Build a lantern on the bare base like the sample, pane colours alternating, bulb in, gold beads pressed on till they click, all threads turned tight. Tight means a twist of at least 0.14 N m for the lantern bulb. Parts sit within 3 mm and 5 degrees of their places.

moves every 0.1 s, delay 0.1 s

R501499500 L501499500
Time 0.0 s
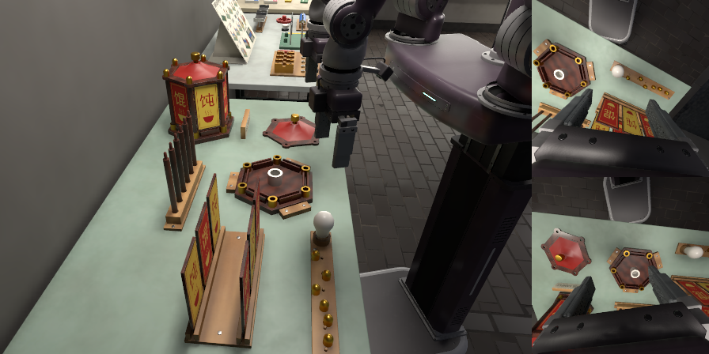C535 R531599478501600500522500402094e559478491 L532598405501600500522500402094e571483410

R501497500 L501497500
R501492500e500493500 L501492500e500493500
R501485501e499485500 L501484501e499485500
R501478500e500479500 L501478501e500479500
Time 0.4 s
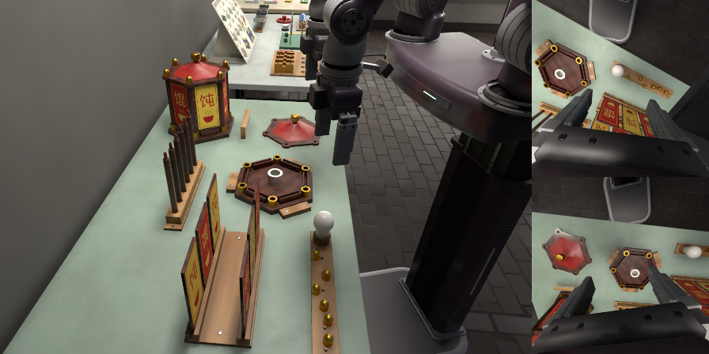C535 R531596478501600500522500402094e560477491 L532595405501600500522500402094e571482410

R501473500e504476501 L502474500e503477500
R501475500e502478501 L502475500e502478500
R502478501e500479500 L501477500e500479500
R501480501e499480500 L500479500e499480500
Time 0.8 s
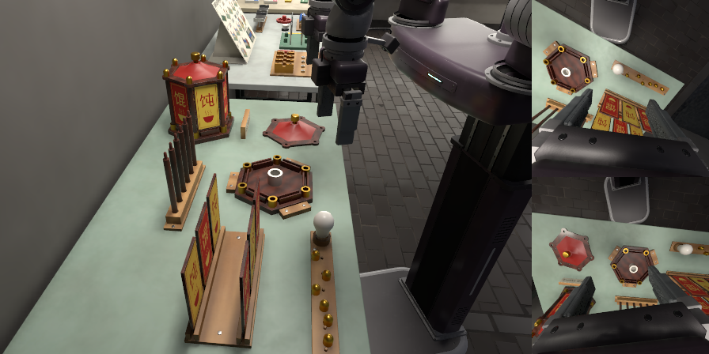C535 R531586478501600500522500402094e561467491 L532585405501600500522500402094e572472410

R500480500e499480500 L500480500e499480500
R501479500e500480500 L501480501e500480500
R502479500e500480500 L502479501e500480500
R502479500e500480500 L502479500e500479500
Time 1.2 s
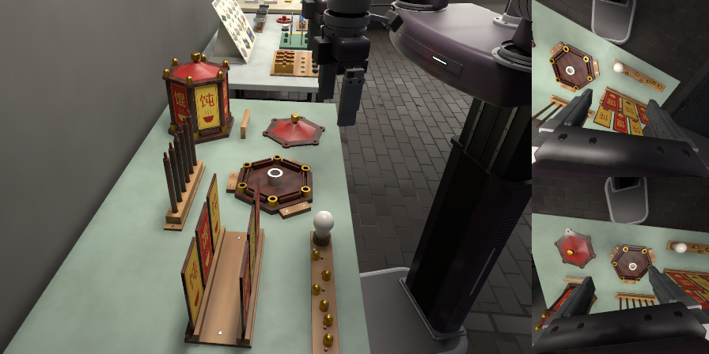C535 R531577478501600500522500402094e561458491 L532576405501600500522500402094e572463410

R501480500e499480499 L502480500e499480500
R501483500e496482499 L501483500e497482500
R501489501e494486498 L500489500e495486500
L501495500
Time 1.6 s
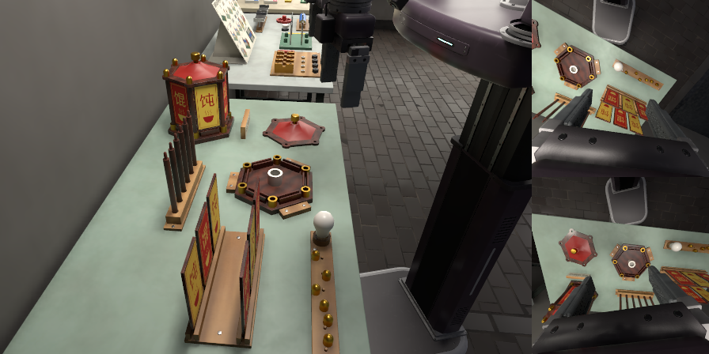C535 R531569478501600500522500402094e560450491 L532568405501600500522500402094e572454410

hold
hold
R502498500
hold
